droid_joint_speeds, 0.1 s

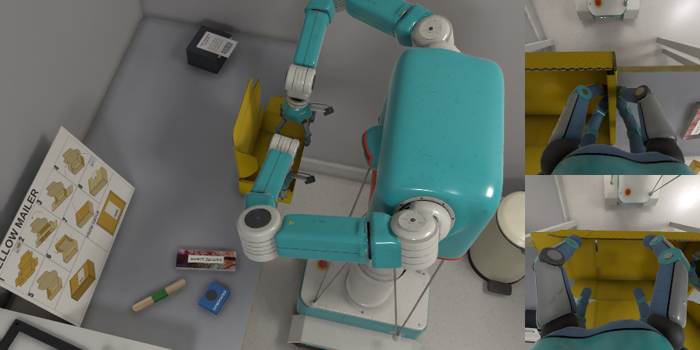R joints 73 50 -82 122 77 -79 43, 348 -159 914, 0 0 -100, 70 71 0, 106, tips 0 -60 123, 60 0 123, 0 59 123, -59 0 123. L joints 77 23 -90 100 70 -75 49, 367 24 853, 7 0 -100, -69 72 -4, 10, tips 0 11 122, 13 0 122, 0 -12 123, -12 0 123. Torso joints 494. Base. Camera 247 824 2283, 10 -51 -86, -98 -22 2

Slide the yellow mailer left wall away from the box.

[0.00, -0.01, 0.00, 0.00, 0.00, -0.01, 0.01, 0.16, 0.000, 0.000, 0.000, 0.000, 0.000, 0.000, 0.000, 0.000, 0.000, 0.000, 0.000, 0.000, -0.05, 0.25, -0.03, 0.23, -0.06, 0.03, -0.01, 1.00, 0.000, 0.000, 0.000, 0.000, 0.000, 0.000, 0.000, 0.000, 0.000, 0.000, 0.000, 0.000, 0.000, 0.000, 0.000, 0.00]
